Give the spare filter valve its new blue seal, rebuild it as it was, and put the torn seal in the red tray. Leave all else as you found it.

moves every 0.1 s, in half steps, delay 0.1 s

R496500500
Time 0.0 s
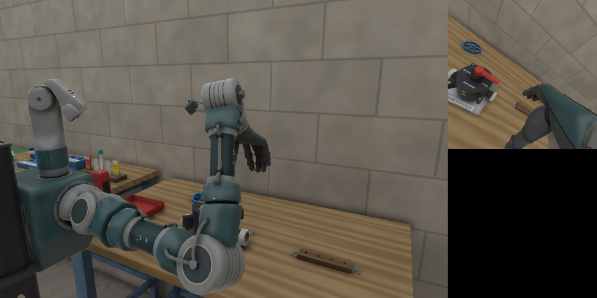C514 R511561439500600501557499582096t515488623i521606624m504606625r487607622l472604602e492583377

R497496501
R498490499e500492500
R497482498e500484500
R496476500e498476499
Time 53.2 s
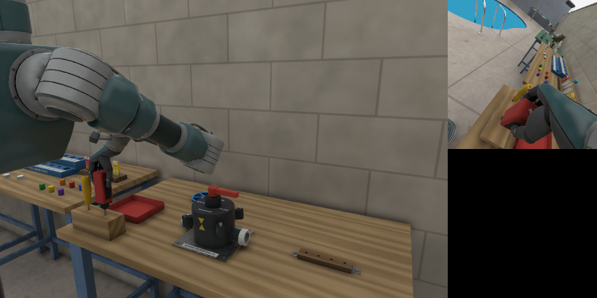C514 R398588500498600495413501549041t515516625i522572626m504573625r488565622l472568609e485548442

Rt500492500i500511500m500510500r500516500l500517500
Rt500492500i499512500m500511500l501515501
Rr500514500l501509500
Rl501503500
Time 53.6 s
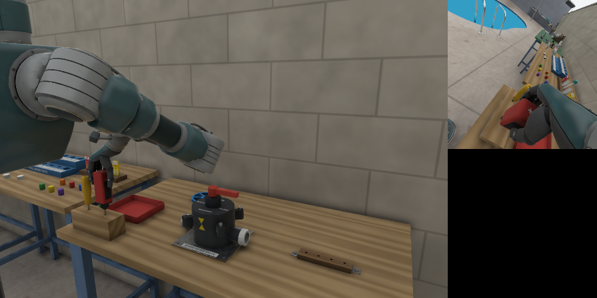C514 R398587500498600495413501549059t515509625i522583626m504583625r488579622l472584610e485548442

Rl500503499
R497496498
R497478498t500501500
R498456499
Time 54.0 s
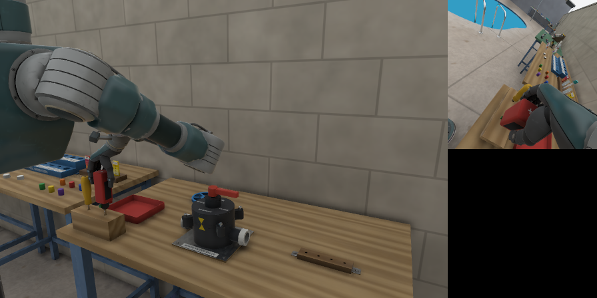C514 R398587500498600495413501549065t515506625i521586626m504586625r488587622l473588609e485548442

R497432501
R498422499
R498446499
R497480498
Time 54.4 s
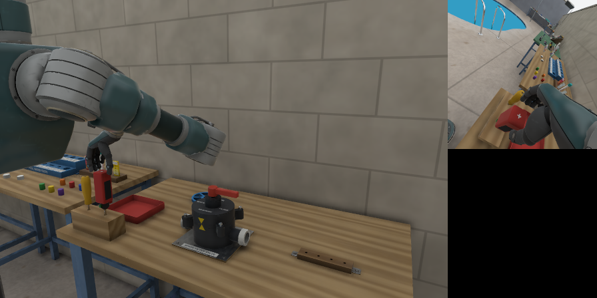C514 R398574500498600495413501549064t515507625i521586626m504586625r488587622l473589609e486543446

hold
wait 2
Rt500498500i500503500m500495499r500499500
Rt500492500i498509500m500481490r500484496l501493502
Rt500485499i496515499m501463470r501461478l503473498
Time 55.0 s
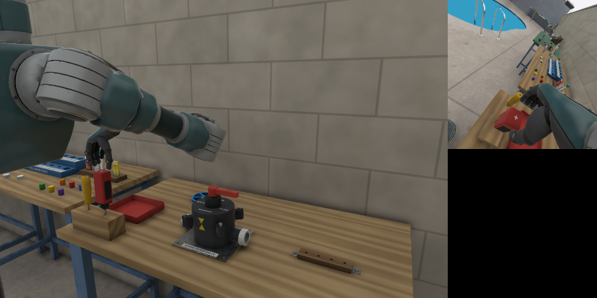C514 R398572500498600495413501549064t515507625i521587626m504585625r488587622l473589609e486541446

Rt500484498i495515498m502466456r502459459l507451476
Rt500489498m502482463r503473456l505461455
Rt500494499m501495481r501492472l503483459
Rm500499494l500501479
